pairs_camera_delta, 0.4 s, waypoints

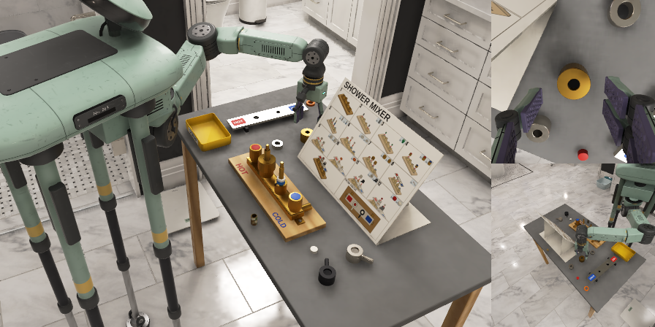R 211 -145 1637, 0 77 64, -82 -37 44, 65. Base. Camera 1022, 0 -77 -64

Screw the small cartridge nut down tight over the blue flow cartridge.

position x=+0 y=+11 z=+10 rotation rx=+0.0 ry=+0.1 rz=-0.4
